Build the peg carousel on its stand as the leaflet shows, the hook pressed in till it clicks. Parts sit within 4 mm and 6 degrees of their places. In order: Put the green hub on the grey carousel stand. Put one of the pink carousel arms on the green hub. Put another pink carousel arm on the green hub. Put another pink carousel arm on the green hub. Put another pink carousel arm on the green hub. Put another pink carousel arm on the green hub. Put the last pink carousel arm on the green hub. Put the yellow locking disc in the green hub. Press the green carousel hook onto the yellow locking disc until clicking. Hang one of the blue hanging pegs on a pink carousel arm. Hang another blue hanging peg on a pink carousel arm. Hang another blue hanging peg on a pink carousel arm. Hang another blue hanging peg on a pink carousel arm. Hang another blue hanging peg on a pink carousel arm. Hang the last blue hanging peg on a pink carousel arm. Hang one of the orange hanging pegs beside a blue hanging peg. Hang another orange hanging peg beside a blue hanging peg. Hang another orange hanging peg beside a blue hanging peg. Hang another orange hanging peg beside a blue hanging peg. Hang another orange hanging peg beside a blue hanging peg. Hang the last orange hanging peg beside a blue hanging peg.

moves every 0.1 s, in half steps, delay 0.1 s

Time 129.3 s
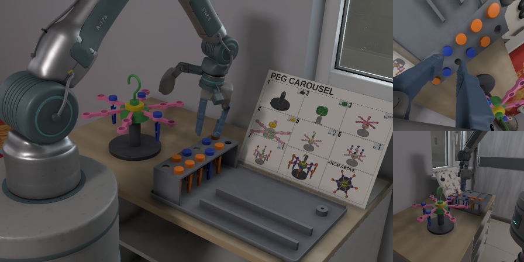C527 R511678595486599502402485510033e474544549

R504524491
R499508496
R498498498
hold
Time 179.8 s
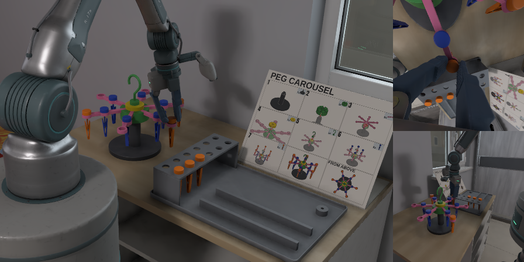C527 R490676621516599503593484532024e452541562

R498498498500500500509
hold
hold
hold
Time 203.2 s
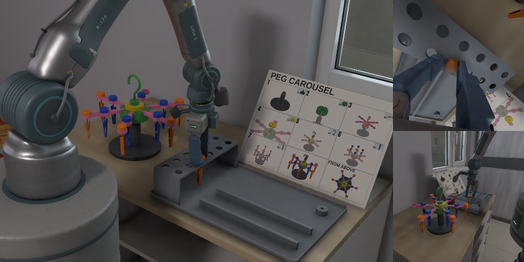C527 R510689588505599513535486593026e473542547

R498492498
R498466500
R498434500
R496408499
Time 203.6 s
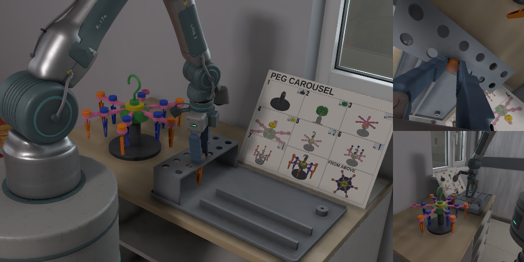C527 R510685588505599513535486593025e470538544

R496394497
R498390500
R497394504
R488412522500508500500
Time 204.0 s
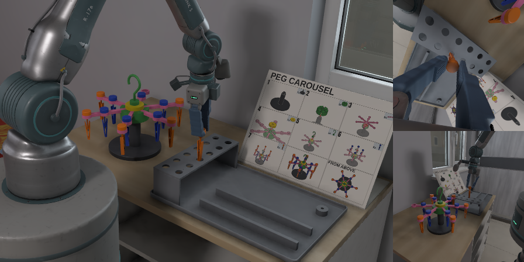C527 R510663588505599513535486593025e459527534

R478434547500518500500
R461452581500528500500
R451462605500534500500
R443470616500538500500
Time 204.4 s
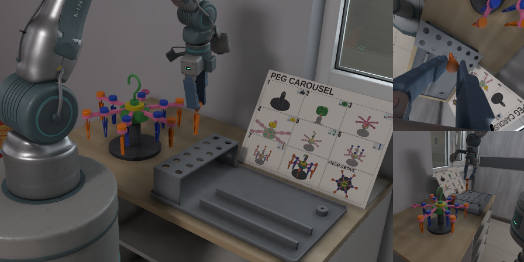C527 R504650601507599512549486586025e452526537

R443478618502540498500
R443482618502542498500
R443486618502542498500
R442490620502540498500
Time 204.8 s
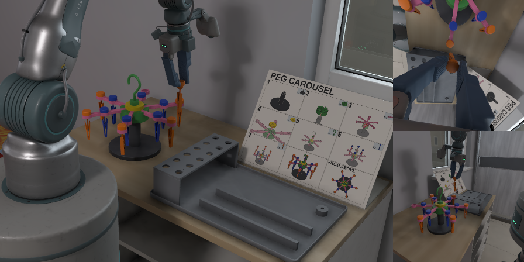C527 R492645626511599510572485568025e447531550

R442494620502540498500
R444496620502540498500
R445498618502540498500
R445502618502540498500
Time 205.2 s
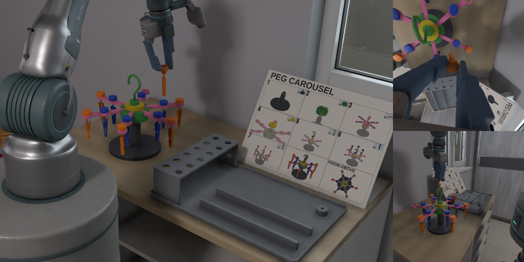C527 R480644652515599506588484544025e443543567

R445508616502540498500
R449514605502532498500
R458520586502522498500
R476528553502512500500
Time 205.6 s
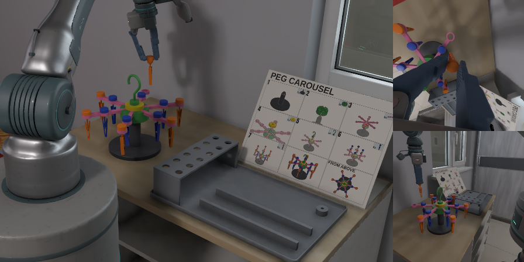C527 R468647675517599502597483520025e439562584

R490532523
R499520504
hold
R501498496
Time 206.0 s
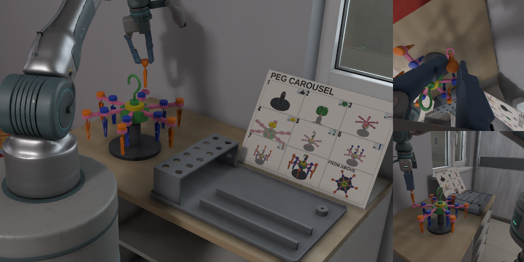C527 R465653681517599502597483516025e438568587

hold
hold
hold
R503496494
R505496493
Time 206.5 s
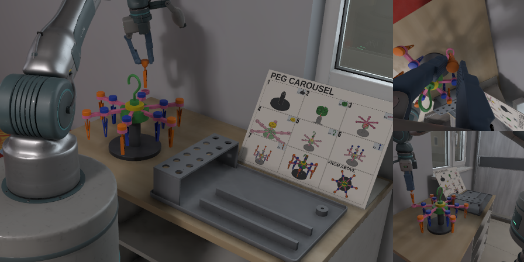C527 R465653681516599502597483516025e438567587

hold
hold
hold
R498510498
R498526498500502502500
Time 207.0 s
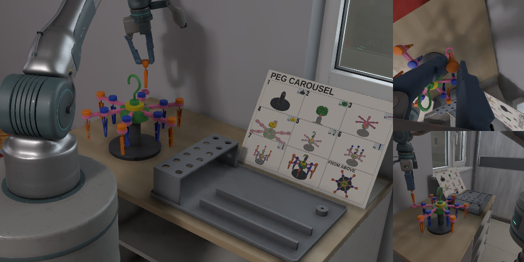C527 R466653680516599502597483516025e438567587

R498548498
R501564496500500502500
R499572496
R501572496
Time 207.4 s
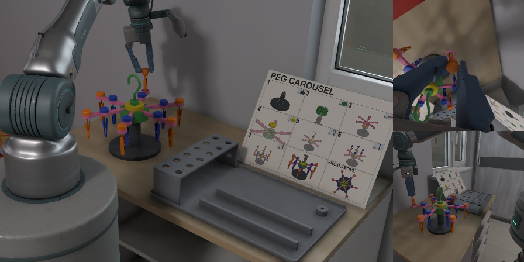C527 R466664681515599502598485516025e439573590

R501558496502500500500
R501540496
R501516496
hold
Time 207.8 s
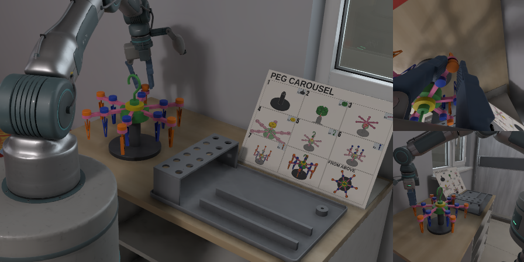C527 R465676681515599502598485516025e440577592

hold
hold
R500498498500500500508
hold
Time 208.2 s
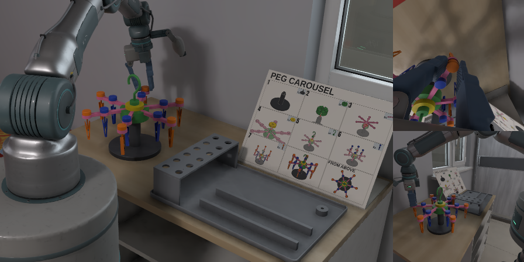C527 R465676680515599502598485516026e440577592

hold
R501496496
R501492496
R502472498
R506448501
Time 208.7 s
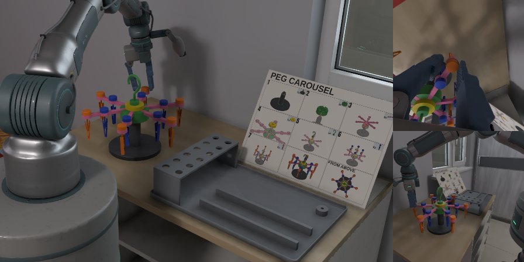C527 R465675680515599502598485516033e439576591

R505420505
R504402511
R502398514
R502404514
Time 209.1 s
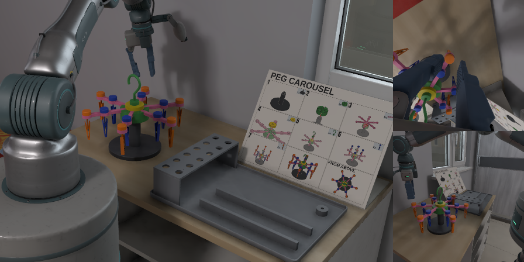C527 R466658683515599502598485516033e439572590

R502422511
R501442504
R502470500
R500488498
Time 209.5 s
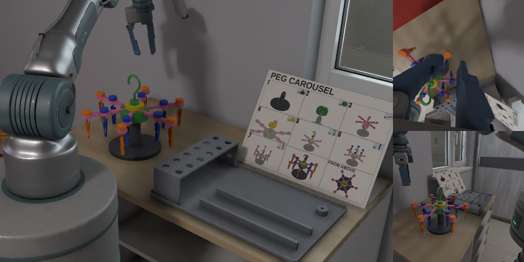C527 R466644685515599502598485516033e439573590

hold
hold
hold
hold
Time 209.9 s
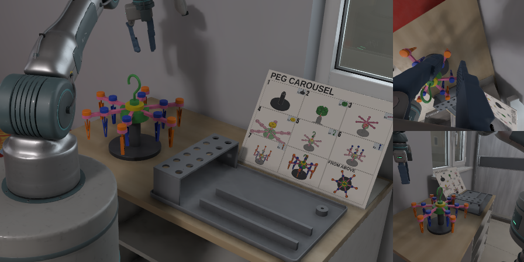C527 R466644685515599502598485516033e439574590

hold
hold
hold
hold
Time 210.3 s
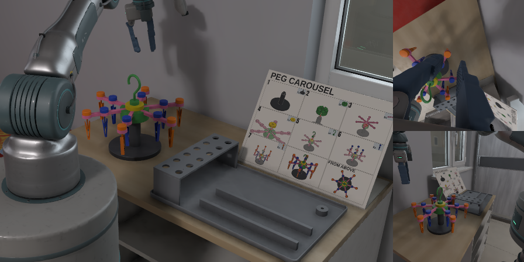C527 R466644685515599502598485516033e439574590

hold
hold
hold
hold
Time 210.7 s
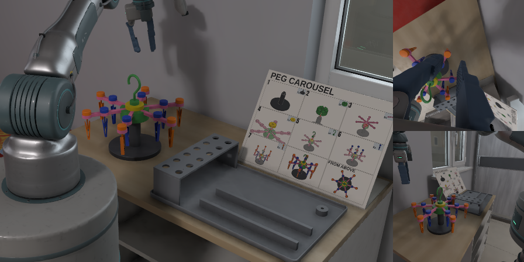C527 R466644685515599502598485516033e439574590

done
